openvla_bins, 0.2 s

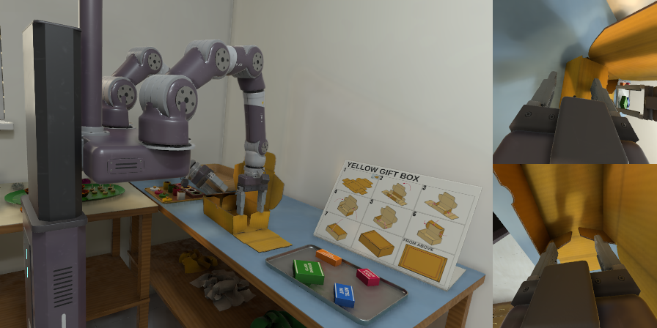R 14 157 1111, -9 98 19, 84 -3 55, 73. L -107 115 1314, 75 66 7, 48 -46 -75, 68. Base. Camera 435, 9 -98 -18

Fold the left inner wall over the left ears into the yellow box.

128 128 127 128 128 128 199 137 124 114 128 128 128 162 128 128 128
